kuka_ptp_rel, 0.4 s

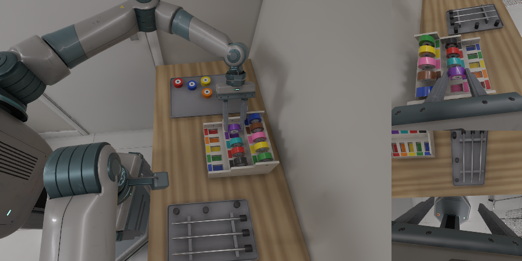R joints 98 17 -79 119 -77 98 -77, 442 -5 1061, 0 0 -100, 0 -100 0, 128. L joints 90 55 -100 81 123 -61 -64, 685 310 921, 10 -56 -82, -98 -18 1, 49. Torso joints 688. Base. Camera 600 -58 1556, -8 47 -88, 99 11 -3

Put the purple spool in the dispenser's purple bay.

R: PTP_REL {A1 -0.02, A2 0.07, A3 0.01, A4 0.05, A5 -0.01, A6 -0.01, A7 -0.03}
L: PTP_REL {A1 -1.54, A2 -0.13, A3 0.94, A4 -1.03, A5 1.41, A6 0.39, A7 -1.94}
L: GRIP(44.2)
